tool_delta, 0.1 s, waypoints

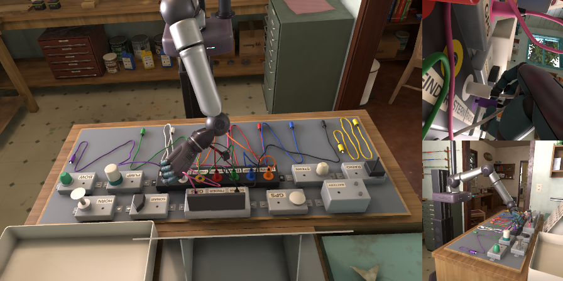R -200 742 647, -81 57 13, -19 -5 -98, 3, tips 17 33 107, 19 57 110, 7 45 63, -10 43 56, -22 42 51. Base. Camera 1708, -4 68 73, 100 6 0

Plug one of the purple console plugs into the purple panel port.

R502498501500500500497t502514492i502484489m500500500r500499501l501499500 B499500500
